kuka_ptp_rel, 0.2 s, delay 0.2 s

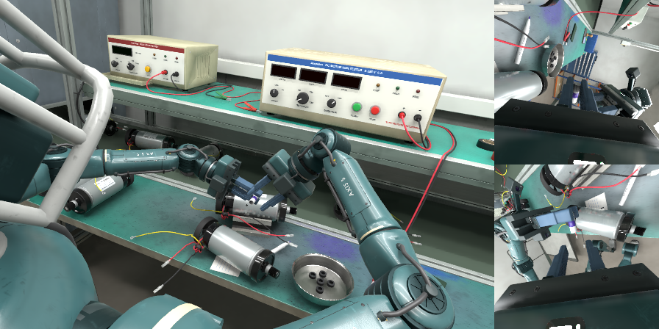R joints 89 45 -68 83 -64 85 -138, 518 -151 210, 1 63 -78, -1 -78 -63, 34. L joints 85 14 -87 61 -27 45 16, 574 -125 179, 0 -96 -26, 0 -26 96, 14. Torso joints 266. Camera -69 -321 579, 85 30 -42, 38 -92 10

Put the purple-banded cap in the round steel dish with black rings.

R: PTP_REL {A1 -0.82, A2 -2.11, A3 -0.46, A4 -2.64, A5 -0.86, A6 -0.84, A7 -1.40}
R: GRIP(31.6)
L: PTP_REL {A1 0.01, A2 0.04, A3 0.00, A4 0.08, A5 0.00, A6 -0.03, A7 0.01}
L: GRIP(0.4)
